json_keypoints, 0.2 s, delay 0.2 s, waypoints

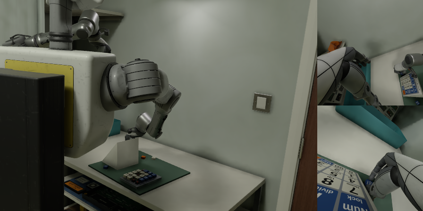R 751 69 26, 0 0 -100, 60 80 0, 4, tips 17 36 123, 18 65 124, 7 47 72, -11 44 64. L 591 161 493, 0 0 -100, -100 0 0, 104, tips 9 10 133, 25 -112 135, 6 -113 135, -11 -113 131. Base. Camera -667 -537 621, 93 30 -20, 32 -94 7
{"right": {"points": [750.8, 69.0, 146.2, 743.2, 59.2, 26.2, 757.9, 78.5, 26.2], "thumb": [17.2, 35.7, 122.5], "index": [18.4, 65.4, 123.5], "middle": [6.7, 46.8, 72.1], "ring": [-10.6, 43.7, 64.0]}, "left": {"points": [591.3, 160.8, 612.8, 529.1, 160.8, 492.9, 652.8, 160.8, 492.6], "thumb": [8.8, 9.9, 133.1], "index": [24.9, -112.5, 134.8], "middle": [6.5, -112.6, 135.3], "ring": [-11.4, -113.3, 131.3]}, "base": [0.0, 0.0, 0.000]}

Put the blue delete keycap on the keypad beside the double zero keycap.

{"right": {"points": [737.4, 3.5, 169.2, 731.0, -4.3, 49.2, 743.3, 11.5, 49.2], "thumb": [18.0, 41.0, 120.8], "index": [19.7, 61.0, 122.3], "middle": [6.7, 47.8, 70.1], "ring": [-10.6, 44.4, 62.9]}, "left": {"points": [591.0, 159.7, 613.0, 529.0, 159.8, 493.0, 652.7, 159.8, 492.9]}, "base": [-0.4, 0.2, 0.000]}
